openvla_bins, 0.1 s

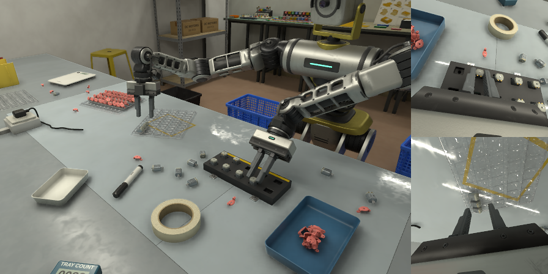R -225 -86 1042, -2 95 32, 98 8 -17, 39. L 131 103 735, -51 84 -19, -74 -31 60, 18. Base. Camera 486, -2 -88 -48

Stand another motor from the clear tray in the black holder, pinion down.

127 131 132 129 129 128 91 128 128 128 128 128 128 0 128 128 128
